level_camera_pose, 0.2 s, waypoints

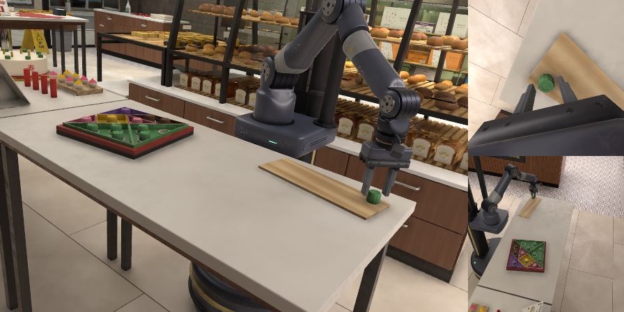R 402 408 911, -1 100 1, -99 0 -15, 46. Base. Camera 1269, 4 36 93, 99 -11 0
R601602478499600501401500485046 B500500500

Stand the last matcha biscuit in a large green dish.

R601602478500600501401500484027
